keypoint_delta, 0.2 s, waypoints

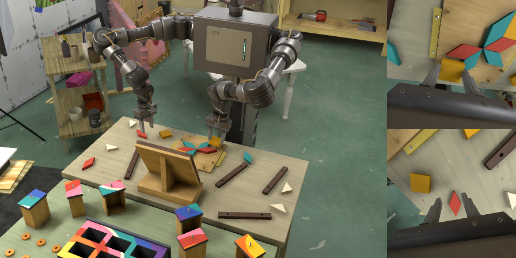R -222 1061 1621, 2 100 -1, -67 1 -74, 48. L 111 1064 1527, -9 99 4, -91 -10 39, 52. Base. Camera 1948, 0 55 84, 100 -1 0

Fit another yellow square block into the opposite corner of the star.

R476510526483502510508500492 L497505503502500498494500502 B500500500
